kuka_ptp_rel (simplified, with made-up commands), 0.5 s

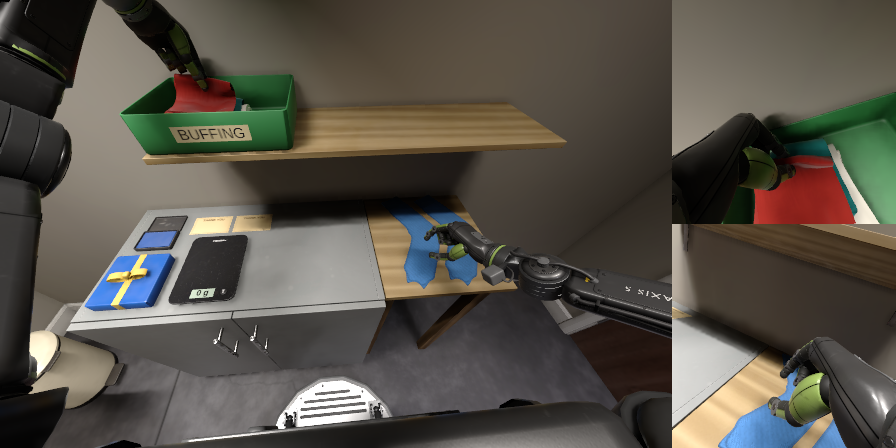R joints 68 90 -101 125 -32 -12 130, 426 -281 910, 35 43 -83, 90 10 43, 17, tips 15 25 124, 15 69 125, 6 43 74, -10 40 66, -21 39 60. L joints 107 20 -60 34 68 -88 27, 677 235 1224, -5 -27 -96, -98 -18 10, 0, tips 14 -38 125, 17 -53 126, 6 -45 63, -10 -43 56, -22 -42 51. Torso joints 414. Base. Camera 101 -8 1381, 66 -5 -75, -8 -100 0

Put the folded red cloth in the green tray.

R: PTP_REL {A1 0.00, A2 0.01, A3 -0.01, A4 0.00, A5 -0.06, A6 0.01, A7 0.06}
R: GRIP(17.0)
L: PTP_REL {A1 -0.70, A2 0.00, A3 -0.53, A4 0.96, A5 -1.01, A6 1.10, A7 -0.06}
